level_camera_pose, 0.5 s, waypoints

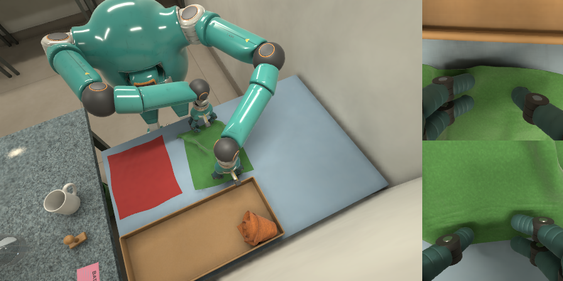R -76 798 472, -2 100 -1, -92 -3 -39, 34, tips 0 -26 145, 12 25 146, -12 24 147. L 22 798 255, 4 100 2, -92 4 -39, 34, tips 0 26 146, 12 -25 147, -12 -25 147. Base. Camera 833, -5 89 45, 100 5 0
R481700368498600499408497461034t500500500i500500500m500500500 L506699314504600502408504461034t500500500i500500500m500500500 B500500500

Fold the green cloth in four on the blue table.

R481704368498600499408498461034m500501500 L506703314504600502408504461035i500501500
